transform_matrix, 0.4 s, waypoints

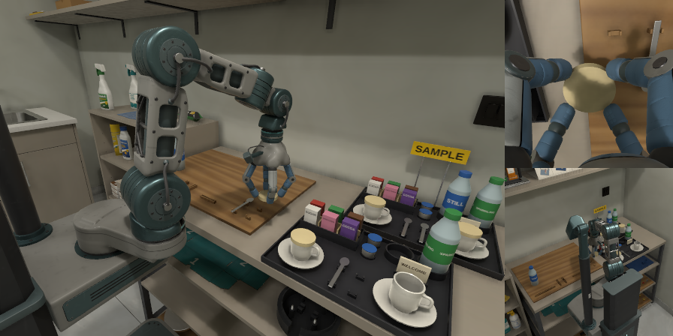R 411 -241 960, 0 0 -100, 76 66 0, 55, tips 0 -37 157, 37 0 157, 0 38 158, -37 0 157. Base. Camera -165 -596 1319, 75 54 -39, 59 -80 3
matrix: -0.656 0.755 0.002 0.411 0.755 0.656 0.004 -0.241 0.002 0.004 -1.000 0.960; gripper: 0.055; thumb: 0.000 -0.037 0.157; index: 0.037 0.000 0.157; middle: 0.000 0.038 0.158; ring: -0.037 0.000 0.157
base: 0.000 0.000 0.000

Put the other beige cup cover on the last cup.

matrix: -0.654 0.757 0.001 0.376 0.757 0.654 -0.001 -0.391 -0.002 0.000 -1.000 0.981; gripper: 0.041; thumb: 0.000 -0.034 0.158; index: 0.034 0.000 0.156; middle: 0.000 0.033 0.157; ring: -0.032 0.000 0.156
